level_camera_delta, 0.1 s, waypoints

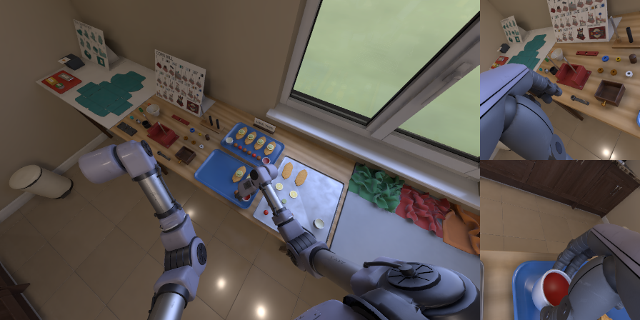R 33 852 245, 0 100 -1, -93 0 -36, 44, tips 14 16 125, 23 75 125, 5 75 125, -12 41 59, -27 39 53. L -340 523 270, 0 100 0, 42 0 -91, 96, tips 15 12 123, 26 -105 124, 5 -106 125, -16 -106 122, -40 -102 103. Base. Camera 913, 0 88 48, 100 0 0

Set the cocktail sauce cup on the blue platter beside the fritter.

R495512504501500500485t500506500i500498500m500498500r500500501l500500500 L500500500500500500500 B500501500
